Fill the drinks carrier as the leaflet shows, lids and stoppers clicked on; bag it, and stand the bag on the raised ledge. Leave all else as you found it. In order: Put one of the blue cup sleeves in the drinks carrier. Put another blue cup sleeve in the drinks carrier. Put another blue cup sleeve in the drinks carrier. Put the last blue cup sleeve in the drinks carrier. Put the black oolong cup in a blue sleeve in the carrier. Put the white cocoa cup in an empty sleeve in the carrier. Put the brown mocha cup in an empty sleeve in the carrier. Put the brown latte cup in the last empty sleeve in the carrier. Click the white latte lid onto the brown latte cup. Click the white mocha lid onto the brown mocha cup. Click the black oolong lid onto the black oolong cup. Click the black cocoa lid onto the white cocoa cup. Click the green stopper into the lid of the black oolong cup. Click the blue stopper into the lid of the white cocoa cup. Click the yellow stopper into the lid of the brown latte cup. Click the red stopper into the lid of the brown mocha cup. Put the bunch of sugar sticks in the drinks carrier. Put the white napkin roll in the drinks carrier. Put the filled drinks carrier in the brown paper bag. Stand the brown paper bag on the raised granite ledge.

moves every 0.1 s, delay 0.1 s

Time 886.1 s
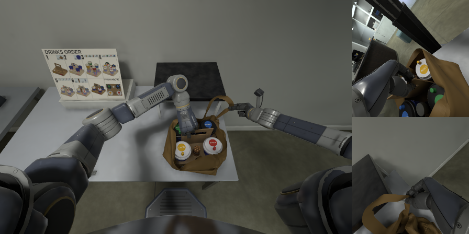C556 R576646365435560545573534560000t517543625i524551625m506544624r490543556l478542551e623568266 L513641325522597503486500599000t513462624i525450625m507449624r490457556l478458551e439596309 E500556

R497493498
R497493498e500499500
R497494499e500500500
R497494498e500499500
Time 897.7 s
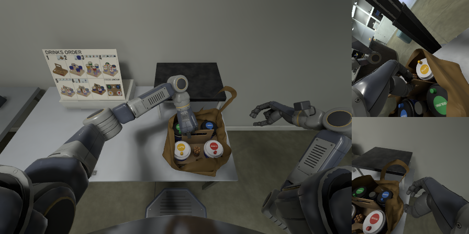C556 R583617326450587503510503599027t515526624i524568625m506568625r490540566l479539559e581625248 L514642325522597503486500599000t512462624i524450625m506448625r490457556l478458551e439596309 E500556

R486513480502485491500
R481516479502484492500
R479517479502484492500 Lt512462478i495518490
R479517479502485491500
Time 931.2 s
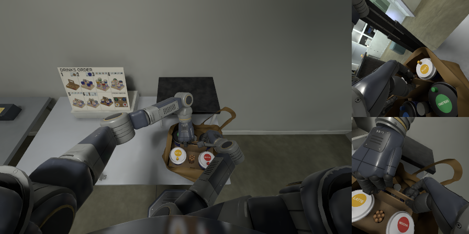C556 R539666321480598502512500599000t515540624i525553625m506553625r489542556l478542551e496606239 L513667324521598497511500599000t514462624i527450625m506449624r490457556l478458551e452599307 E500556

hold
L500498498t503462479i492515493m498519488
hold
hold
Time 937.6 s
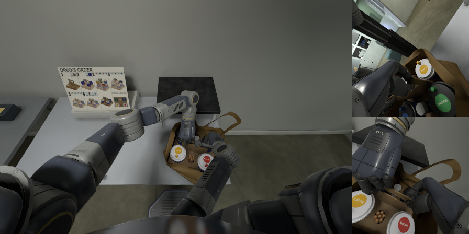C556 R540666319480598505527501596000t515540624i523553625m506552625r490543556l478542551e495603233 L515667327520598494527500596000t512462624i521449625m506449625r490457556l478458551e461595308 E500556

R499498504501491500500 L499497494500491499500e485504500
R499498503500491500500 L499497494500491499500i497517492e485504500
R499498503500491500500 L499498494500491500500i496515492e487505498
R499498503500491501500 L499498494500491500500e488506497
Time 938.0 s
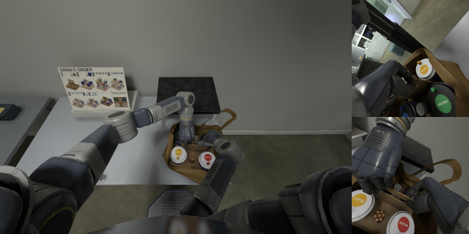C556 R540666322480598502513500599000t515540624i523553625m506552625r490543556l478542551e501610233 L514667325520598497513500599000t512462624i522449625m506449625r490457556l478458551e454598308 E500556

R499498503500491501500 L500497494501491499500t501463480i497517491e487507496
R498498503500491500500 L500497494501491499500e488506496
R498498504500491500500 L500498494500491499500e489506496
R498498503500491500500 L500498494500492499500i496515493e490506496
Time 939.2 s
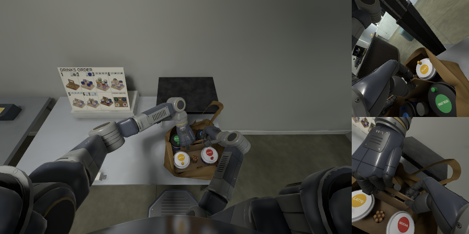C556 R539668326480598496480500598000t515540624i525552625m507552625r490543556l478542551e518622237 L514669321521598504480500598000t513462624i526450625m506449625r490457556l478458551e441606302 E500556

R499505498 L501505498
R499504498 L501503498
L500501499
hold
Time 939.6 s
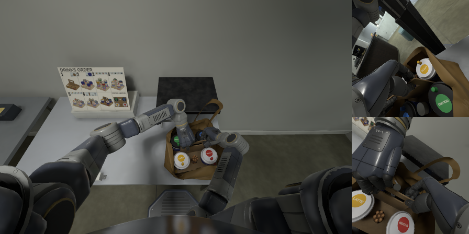C556 R539670326480598496480500598000t515540624i525552625m507552625r490543556l478542551e518623237 L514671321521598504480500598000t513462624i527450625m506449625r490457556l478458551e442606301 E500556

L500499499
hold
hold
hold
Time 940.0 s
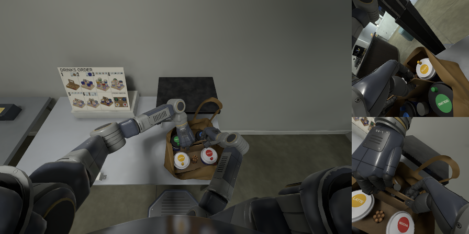C556 R539670327480598496480500598000t515540624i525552625m507552625r490543556l478542551e518623237 L514671321521598504480500598000t513462624i527450625m506449625r490457556l478458551e442606302 E500556

hold
hold
hold
R499500498 L500500499m498517489
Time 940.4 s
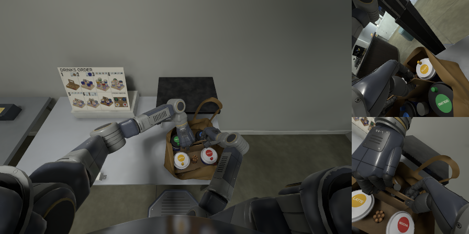C556 R539670327480598496480500598000t515540624i525552625m507552625r490543556l478542551e518623237 L514671321521598504480500598000t513462624i527450625m506449625r490457556l478458551e442606302 E500556

L500500499500501500500
R499500497500502500500t506536480i494482491 L500500500500503500500
R500500496500504500500 L501500500501505500500i493514493
R501500496500505500500 L501499501501505500500
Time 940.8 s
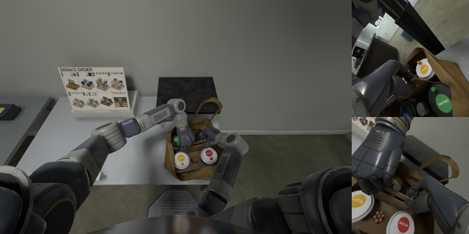C556 R539671326480598497482500598000t515540624i525552625m507552625r490543556l478542551e517622237 L514671322521598503482501598000t513462624i527450625m507449625r490457556l478458551e443606302 E500556

R500500496500504501500 L501499502500505500500
R500500496499504501500 L501499502500505500500
R500499496499505500500 L501499501501505500500
R500499496500505500500 L501499501501506500500
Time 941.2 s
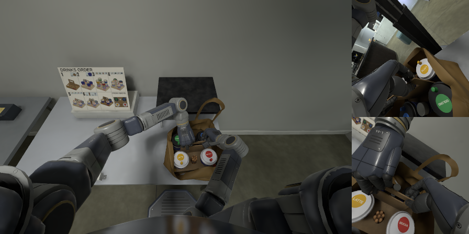C556 R539671326479598498488500599000t515540624i525552625m507552625r490543556l478542551e514621237 L514671322521598502488501599000t513462624i527450625m507449625r490457556l478458551e445604303 E500556

R499499495500505500500 L500499501501506500500
R500499495500505500500 L501499501501505500500
R500500496500505500500e490493501 L501499501500505500500t501462480i492515493m498517490
R500500496500505500500 L501499501500506500500
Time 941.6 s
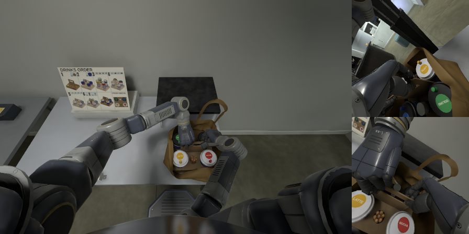C556 R540671325480598499496500600000t516540624i525552625m507552625r490543556l478542551e511618236 L514671323521598501495500600000t513462624i527450625m507449625r490457556l478458551e448603304 E500556

R500499496499504500500 L501499502501506500500
R500499496499504500500 L501499502501505500500i492517491
R500499496500505500500 L501499501500505500500
L501499500
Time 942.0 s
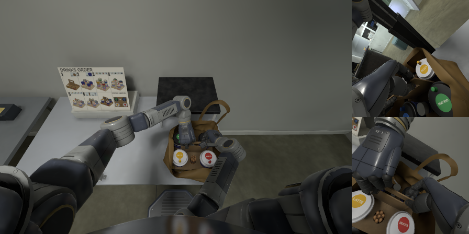C556 R540671324480598500502500600000t516540624i525552625m507552625r490543556l478542551e507616236 L514671324521598499502500600000t513462624i526449625m506449625r490457556l478458551e451601306 E500556

R499500497
hold
hold
hold
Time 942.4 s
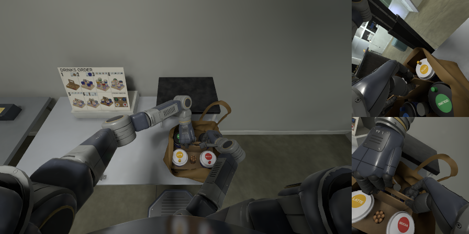C556 R540671324480598501504500600000t516540624i525552625m507552625r490543556l478542551e506615235 L514671324521598499504501600000t513462624i526450625m506449625r490457556l478458551e452601306 E500556

hold
hold
hold
hold
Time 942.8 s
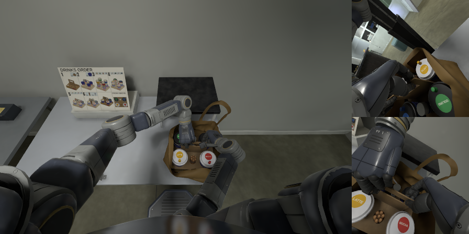C556 R540671324480598501504500600000t516540624i525552625m507552625r490543556l478542551e506615235 L514671324521598499504501600000t513462624i526450625m506449625r490457556l478458551e452601306 E500556

hold
hold
hold
Rt506537479i494481490
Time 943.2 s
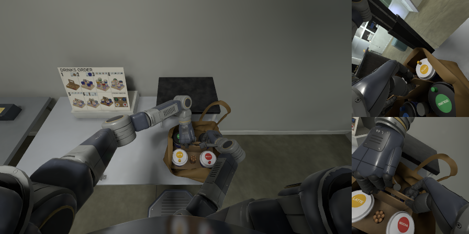C556 R540671324480598501504500600000t516540624i525552625m507552625r490543556l478542551e506615235 L514671324521598499504501600000t513462624i526450625m506449625r490457556l478458551e452601306 E500556

hold
hold
hold
hold
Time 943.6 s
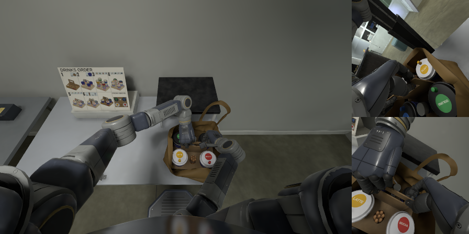C556 R540671323480598501504500600000t515540624i523553625m507552625r490543556l478542551e506615235 L514671325521598499504501600000t513462624i526450625m506449625r490457556l478458551e452601306 E500556

hold
hold
hold
Lt502462479i493518491
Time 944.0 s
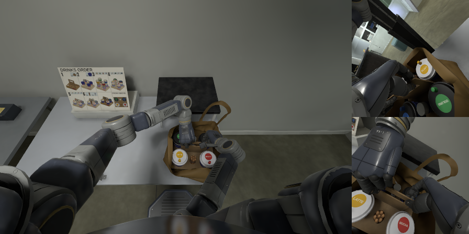C556 R540671323480598501504500600000t515540624i523553625m507552625r490543556l478542551e506615235 L514671325521598499504500600000t513462624i526450625m506449625r490457556l478458551e452601306 E500556

R499499498
hold
hold
hold
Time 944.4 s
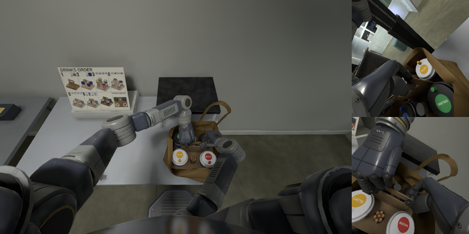C556 R540671323480598501504500600000t515540624i523553625m507552625r490543556l478542551e506615235 L514671325521598499504500600000t512462624i523449625m506449625r490457556l478458551e452601306 E500556

hold
R499497498 L501496498
R499494498 L501493498
R499492498 L501492499
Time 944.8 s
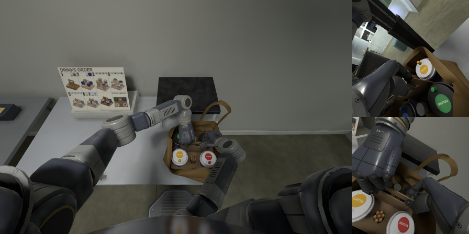C556 R540670323480598501504500600000t515540624i523553625m507552625r490543556l478542551e506615235 L514671324521598499504500600000t512462624i523449625m506449625r490457556l478458551e452601306 E500556

R499491499500500501500 L500491498
R499493501500497501500 L501493497501497500500
R499497502500494500500 L502496496501493500500
R499498503500492500500 L502498495500492499500
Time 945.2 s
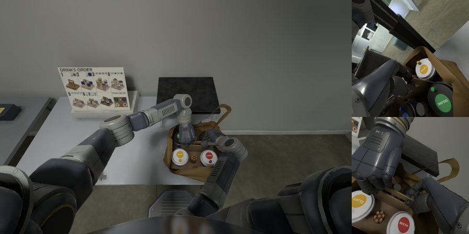C556 R540668324480598500500500600000t515540624i523553625m507552625r490543556l478542551e507616235 L514669324521598500501500600000t512462624i523449625m506449625r490457556l478458551e451601306 E500556

R500498503500491500500 L502498495500492499500
R499498503500492501500e514510507 L502498495500492500500e492503498
R499498503500492501500 L502497495500492500500t501463479e492502498
R499498503500492500500 L502497495501492499500e491504497
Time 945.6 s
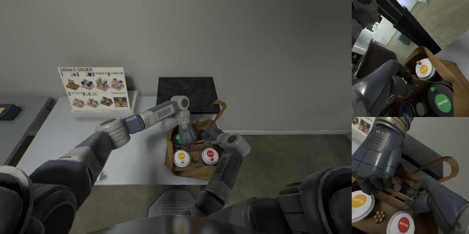C556 R541668326479598497488500599000t515540624i523553625m507552625r490543556l478542551e514620237 L515669323520598502488500599000t512462624i523449625m506449625r490457556l478458551e446603304 E500556

R499498503501492500500 L503498495501492499500
R499498503501492501500 L503498495500492500500
R499498503500492500500 L503497495500492500500
R499498503500492500500 L503498495500492499500
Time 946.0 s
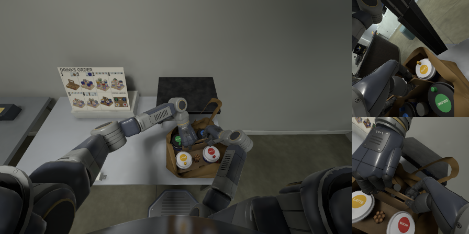C556 R541668328480598495475500597000t515540624i523552625m507552625r490543556l478542551e521624239 L516669321520598505475500597000t512462624i523449625m506449625r490457556l478458551e443605302 E500556

R498498502500492501500e527509501 L503498496501492499500
R498500500e521507498 L502500497
R498502498e511503497 L501501498
R498503498500500500500 L501502499
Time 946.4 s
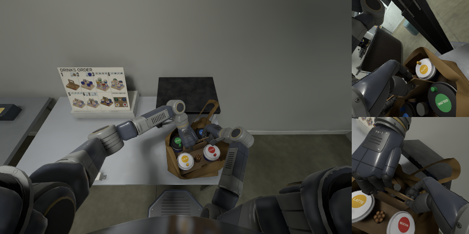C556 R541669329481598493466500594000t515540624i523552625m507552625r490543556l478542551e531628239 L516669320520598507467500594000t512461624i523449625m506449625r490457556l478458551e440608300 E500556

R498503499 L501502499
R498503499 L501503499
R498503498i496482491 L501503499
hold
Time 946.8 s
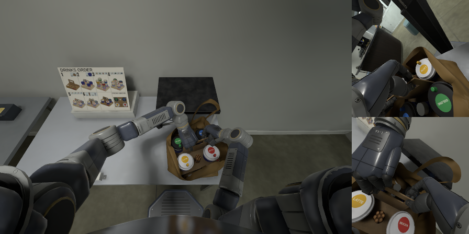C556 R541671329481598493466500594000t515540624i523552625m507552625r490543556l478542551e532628239 L517671321520598507467500594000t512461624i523449625m506449625r490457556l478458551e441608300 E500556

L500500499500500500500
hold
hold
hold
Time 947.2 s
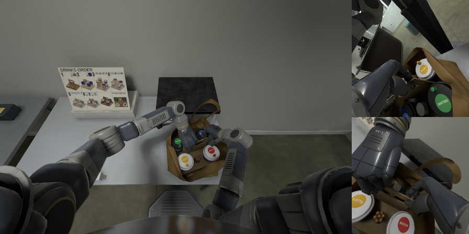C556 R541671329481598493466500594000t515540624i525552625m507552625r490543556l478542551e532628239 L516672321520598507466500594000t512461624i523449625m506449625r490457556l478458551e441608300 E500556

hold
hold
hold
hold
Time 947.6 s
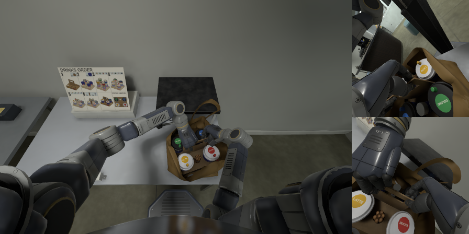C556 R541671329481598493466500594000t515540624i525552625m507552625r490543556l478542551e532628239 L516672321520598507466500594000t512461624i523449625m506449625r490457556l478458551e441608300 E500556

hold
hold
R498502498t505527487i496488494m498486492 L501501499t499473488i497513494m499513493
Rt501508497i499496499m499496498 Lt499492497i499504498m500504498
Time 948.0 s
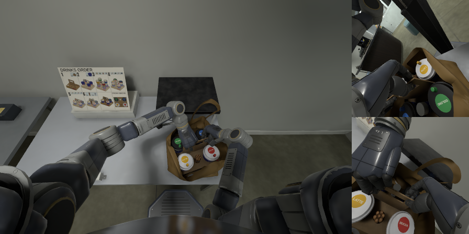C556 R541671329481598493466500594000t515540624i525552625m507552625r490543556l478542551e532628239 L516672321520598507466500594000t512461624i523449625m506449625r490457556l478458551e441608300 E500556

Rt500499500i500501500m500501500 Lt500501500i500499500m500499500
Rt500498500i500502500m500502500 Lt500502500i501498500m500498500
Rt500497500i500503500m500503500 Lt500502500i500496500m500496500
Rt501496500i500505500m500505500 Lt500503499i500495500m500495500
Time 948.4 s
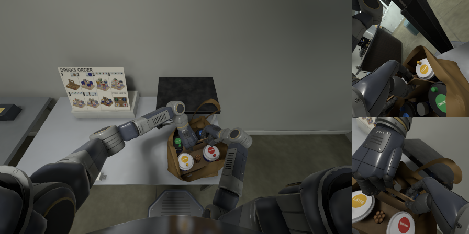C556 R540671329481598493466500594003t515537624i524555625m507554625r490543556l478542551e532628239 L517672321520598507467500594003t512465625i523447625m506447625r490457556l478458551e441608300 E500556

Rt500488500i500513500m500514500r500499502l500500503 Lt501511499i500486500m500487500r500501502l500500503
Rt500481500i500518500m500520500r500498506l500499504 Lt502520499i501480500m500480500r500502506l501502505
Rt500482500i500519500m500519500r500499504l501497506 Lt502518500i501480500m500480500r500501504l501503504
Rt500489500i499512500r500499506l501499503 Lt501510500r500502506l501502504
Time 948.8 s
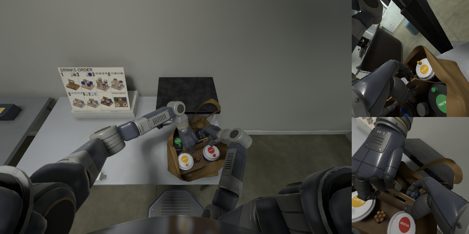C556 R540671329481598493466500594035t515522624i524571625m507572625r490541560l478541554e532628239 L517672321520598507467500594035t514480624i523430625m506429625r490458560l478460555e441608300 E500556

Rr500499505 Lr500501505l500501504
Rr500498503l500500502 Ll500500503
Rr500500502 Lr500500502
hold
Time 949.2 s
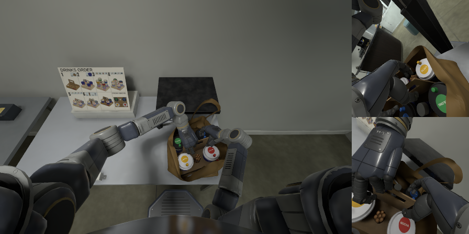C556 R540672329481598493466500594050t515514624i524579625m507580625r490540565l478540557e532628239 L517672321520598507467500594050t514486624i524421625m506421625r490460565l478461559e441608300 E500556

hold
Rl501500501
hold
Rl501499501
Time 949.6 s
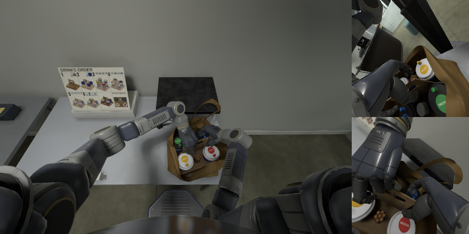C556 R541671329481598493467500594050t515514624i523579625m507580625r490540566l478540559e532628239 L517672321520598507467500594050t514486624i524421625m506421625r490460566l478461559e441608300 E500556

R500496499 L500496499
R500483498 L500483499
R500471498 L499470499
R501466498502497499500 L498465499501498499500
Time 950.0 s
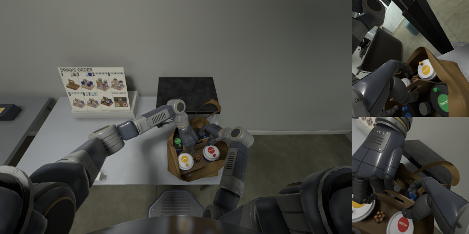C556 R541667329481598493467500594050t515514624i523579625m507580625r490540566l479539559e532628239 L517667321520598507467500594050t514486624i524421625m506421625r490460566l478461559e441608300 E500556

R504469497503494498500e521505503 L495468499501495499500e485495502
R508478496505490497500 L491477500501489499500
R511487495506487496500 L487486501502484499500
R512493494507485495500 L486493501503483498500
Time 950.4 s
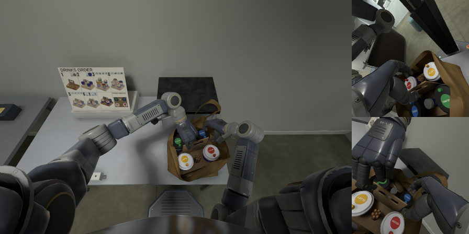C556 R544655329485599497456496590050t515514624i523579625m507580625r490540566l479539559e540630240 L514655321520597512455499589050t514486624i524421625m506421625r490460566l478461559e434607300 E500556

R512497494508485495500 L486496501503483498500
R512499494507485495500 L486498501503483498500
R513499494507485495500 L486499502503483498500
R513499494507485495500 L486499502503482498500
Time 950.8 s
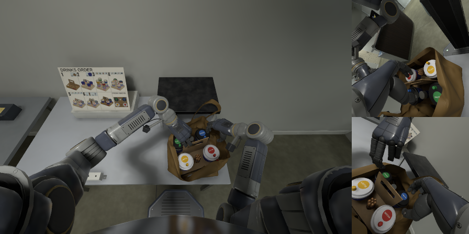C556 R549654327493600506436491576050t515514624i523579625m507580625r490540566l479539559e544631240 L508653323519596521433497574050t514486624i524421625m506421625r490460566l478461559e425613290 E500556

R513499495507485495500 L487499502503482498500
R513499495508485495500 L487499501503483498500e491512472
R513499494508485495500 L486499501503483498500e493511471
R512499494507485495500 L486499502504483498500
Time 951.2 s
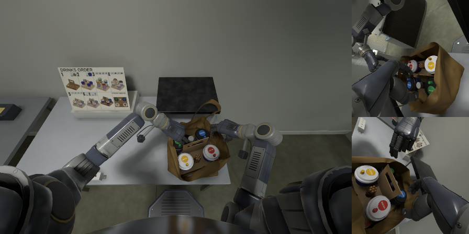C556 R555653326498599517419489558050t515514624i523579625m507580625r490540566l479539559e548631241 L501653325515594531415496553050t514486624i524421625m506421625r490460566l478461559e419619277 E500556

R513499494507485495500 L487499502504483498500
R513499494507485495500 L487499501503483498500
R513500494507485495500 L487499501503482498500
R513500494507485495500 L487499502503482498500
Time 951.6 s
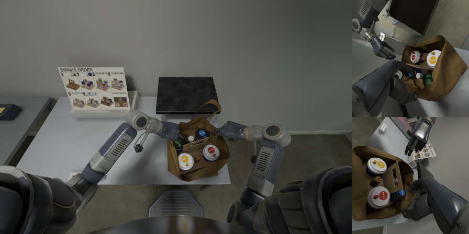C556 R561653324501596527407491536050t515514624i523579625m507580625r490540566l479539559e553631241 L495653326509592539404498528050t514486624i524421625m506421625r490460566l478461559e421625262 E500556

R514499495507485495500 L487501502503483498500e519510467
R514499495507485495500 L488507502503485499500
R513501494507486495500e515498498 L491511501502488499500
R511507495507488495500 L495507500e504500488
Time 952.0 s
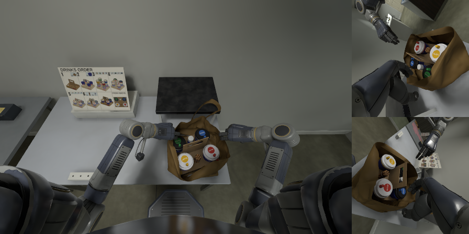C556 R567652322501592538401496513050t515514624i523579625m507580625r490540566l479539559e560631241 L490654328502590544400500504050t514486624i524421625m506421625r490460566l478461559e428629247 E500556

R508512496505490496500 L497502499500498500500e503500496
R504508498502494498500
R501502499
hold
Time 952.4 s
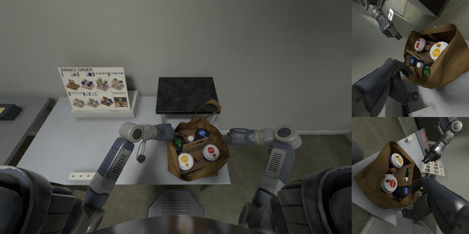C556 R571656322500590544400500500050t515514624i523579625m507580625r490540566l479539559e562631240 L489656328500590544400500500050t514486624i524421625m506421625r490460566l478461559e429629243 E500556

hold
R499511499501496500500 L502511500t501499500
R499523500501492500500 L505523501t501494500i500503500m500502500
R500526501500492500500 L506528502t500498500i500502500
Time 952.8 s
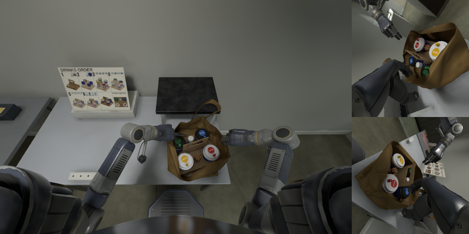C556 R570660322498590544400500496050t515514624i523579625m507580625r490540566l479539559e562630240 L490659329500590544400500500049t515485624i524421625m506421625r490460566l478461559e429629244 E500556

R500525501500493500500 L506527502t500494500i500503500m500503500e504501500
R499523500500495500500 L504524501t500501500i500499500m500501500
R500520499 L502521500i500499500
R500518498500499500500 L500520498m500499500
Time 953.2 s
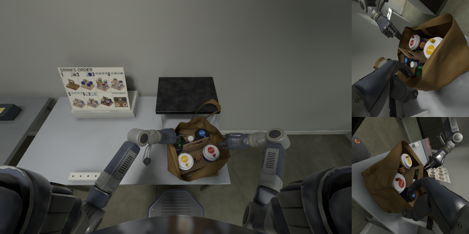C556 R570671322494590544401500487050t515514624i523579625m507580625r490540566l479539559e565630241 L492671330500590544400500500043t515482624i524423625m506423625r490460566l478461559e429629243 E500556

R499518499 L499520498
R499518499 L498520499
R500517499 L500518499e505501499
R500510499 L500511499e505502499
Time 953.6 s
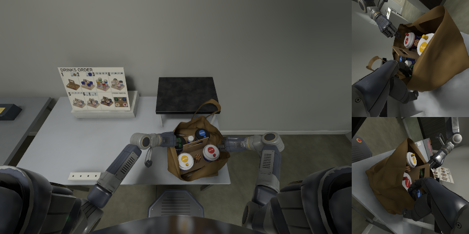C556 R570679322493590543401500486050t515514624i523579625m507580625r490540566l479539559e565630241 L492680330500590544400500500046t515484624i524423625m506423625r490460566l478461559e428629244 E500556

R500502499 Le502501500
hold
hold
hold
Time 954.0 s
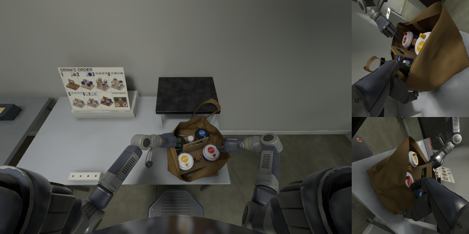C556 R570681322493590544401500486050t515514624i523579625m507580625r490540566l479539559e565630241 L492682330500590544400500500046t515484624i524423625m506423625r490460566l478461559e429629243 E500556

hold
hold
hold
hold
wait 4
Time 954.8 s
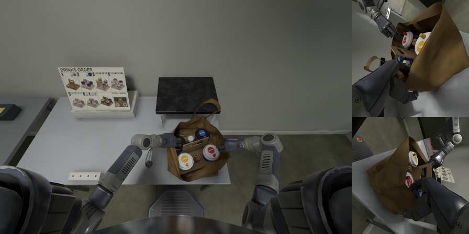C556 R570681322493590543401500486050t515514624i523579625m507580625r490540566l479539559e565630241 L492682330500590544400500500046t515484624i524423625m506423625r490460566l478461559e429629243 E500556

Rt500501500i500499500m499499500 Li500501500
Rt500505500i500495500m499495500 Lt500495500i500505500m500505500
Rm500495500
Rt500505500i500495500m500495500 Li500505500m500505500
Rt500504500i500495500m500495500 Lt500497500i500505500m500504500
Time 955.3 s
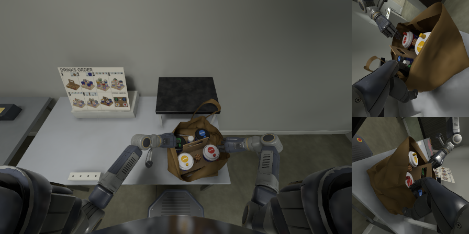C556 R570681322493590543401500486042t515518624i523575625m506575625r490540566l479539559e565630241 L492682330500590544400500500037t515480624i524427625m506427625r490460566l478461559e429629243 E500556

Rt500504500i500495500m500495500 Lt500497500i500505500m500504500
Rt500504500i500495500m500495500 Li500505500m500504500
Rt500504500i500495500m500495500 Lt500497500i500505500m500504500
Rt500504500i500495500m500495500 Lt500497500i500505500m500504500
